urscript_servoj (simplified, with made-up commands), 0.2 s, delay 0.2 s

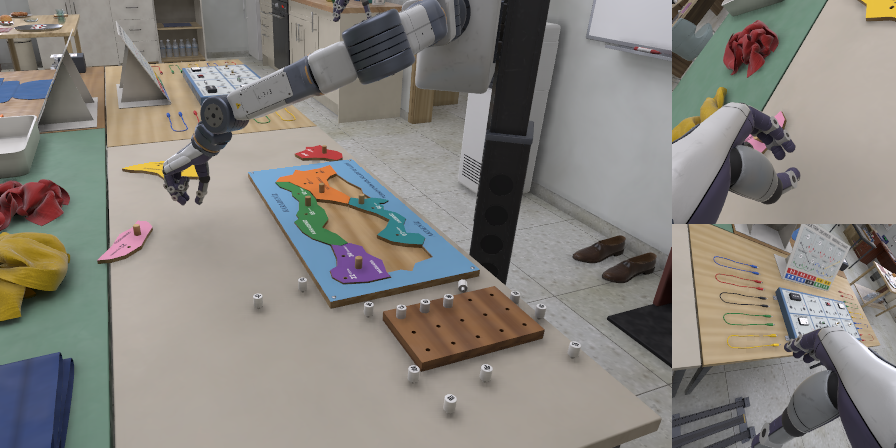R joints 95 89 -70 129 -98 81 -139, 431 -360 339, 0 0 -100, 100 0 0, 96, tips 15 -12 123, 21 106 124, 4 106 125, -13 107 122, -28 104 102. L joints 79 87 -105 91 80 -28 17, 498 551 73, 0 -3 -100, -100 -9 0, 17, tips 15 -32 124, 23 -65 125, 6 -63 125, -10 -40 65, -21 -39 59. Torso joints 700. Base. Camera -122 1441 549, 28 -84 -46, -95 -32 1
right: servoj([1.6580, 1.5594, -1.2274, 2.2574, -1.7134, 1.4094, -2.4334])
right: rq_move(0)
right: set_thumb([0.015, -0.012, 0.123])
right: set_index([0.021, 0.106, 0.124])
right: set_middle([0.004, 0.106, 0.125])
right: set_ring([-0.013, 0.107, 0.122])
right: set_little([-0.028, 0.104, 0.102])
left: servoj([1.3861, 1.5245, -1.8305, 1.5932, 1.3947, -0.4921, 0.2888])
left: rq_move(210)
left: set_thumb([0.015, -0.032, 0.124])
left: set_index([0.023, -0.065, 0.125])
left: set_middle([0.006, -0.063, 0.125])
left: set_ring([-0.010, -0.040, 0.065])
left: set_little([-0.021, -0.039, 0.059])
set_torso([0.700])
set_base([0.000, 0.000, 0.0000])

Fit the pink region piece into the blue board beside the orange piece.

right: servoj([1.6567, 1.5611, -1.2286, 2.2581, -1.7141, 1.4064, -2.4336])
left: servoj([1.4261, 1.2875, -1.8598, 1.2969, 1.0986, -0.6551, 0.9338])
left: rq_move(196)
left: set_thumb([0.015, -0.028, 0.125])
left: set_index([0.023, -0.066, 0.126])
left: set_middle([0.006, -0.065, 0.126])
left: set_ring([-0.010, -0.041, 0.066])
left: set_little([-0.021, -0.039, 0.060])
set_base([0.000, 0.000, 0.0001])
